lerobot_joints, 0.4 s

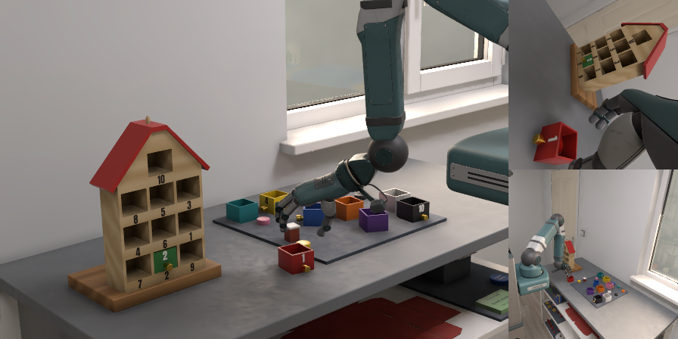R joints -33 48 137 -59 -30, 446 242 90, 45 -6 -89, 54 81 22, 60, tips 15 9 124, 21 84 125, 4 84 126. Torso joints 789. Base. Camera -755 1270 638, 77 -58 -26, -61 -79 -3
{"j1.pos": -32.5, "j2.pos": 47.8, "j3.pos": 136.5, "j4.pos": -58.9, "j5.pos": -29.8, "grip.pos": 62, "thumb_x.pos": 15.4, "thumb_y.pos": 9.2, "thumb_z.pos": 124.3, "index_x.pos": 21.0, "index_y.pos": 83.8, "index_z.pos": 125.2, "middle_x.pos": 4.1, "middle_y.pos": 84.5, "middle_z.pos": 125.6, "t1.pos": 789.3, "forward.pos": 0.0, "left.pos": 0.0, "turn_left.pos": 0.0}

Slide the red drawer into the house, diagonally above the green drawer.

{"j1.pos": -35.6, "j2.pos": 49.5, "j3.pos": 137.4, "j4.pos": -63.8, "j5.pos": -56.1, "grip.pos": 63, "thumb_x.pos": 15.4, "thumb_y.pos": 9.1, "thumb_z.pos": 124.3, "index_x.pos": 21.0, "index_y.pos": 84.0, "index_z.pos": 125.2, "middle_x.pos": 4.1, "middle_y.pos": 84.6, "middle_z.pos": 125.6, "t1.pos": 789.3, "forward.pos": 0.0, "left.pos": 0.0, "turn_left.pos": 0.0}
